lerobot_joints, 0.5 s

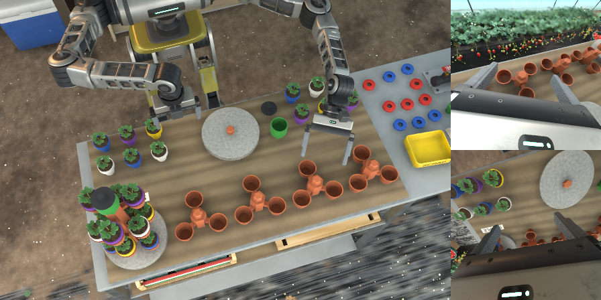R joints 108 20 -91 83 -73 97 -115, 462 -55 241, 0 0 -100, 0 100 0, 110. L joints 83 53 -80 64 -73 43 -28, 675 327 183, 69 -40 -60, -50 -87 0, 110. Torso joints 365. Base. Camera 1114 -66 1325, -43 10 -90, 27 96 -3
{"right_j1.pos": 108.3, "right_j2.pos": 19.8, "right_j3.pos": -90.9, "right_j4.pos": 83.4, "right_j5.pos": -73.4, "right_j6.pos": 97.1, "right_j7.pos": -115.5, "right_grip.pos": 100, "left_j1.pos": 83.5, "left_j2.pos": 52.8, "left_j3.pos": -80.3, "left_j4.pos": 64.5, "left_j5.pos": -73.3, "left_j6.pos": 43.1, "left_j7.pos": -28.2, "left_grip.pos": 100, "t1.pos": 364.5, "forward.pos": 0.0, "left.pos": 0.0, "turn_left.pos": 0.0}

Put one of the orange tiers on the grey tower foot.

{"right_j1.pos": 108.3, "right_j2.pos": 19.8, "right_j3.pos": -90.9, "right_j4.pos": 83.4, "right_j5.pos": -73.4, "right_j6.pos": 97.1, "right_j7.pos": -115.5, "right_grip.pos": 100, "left_j1.pos": 76.1, "left_j2.pos": 44.1, "left_j3.pos": -78.0, "left_j4.pos": 52.8, "left_j5.pos": -70.2, "left_j6.pos": 38.4, "left_j7.pos": -37.3, "left_grip.pos": 60, "t1.pos": 364.5, "forward.pos": 0.0, "left.pos": 0.0, "turn_left.pos": 0.0}
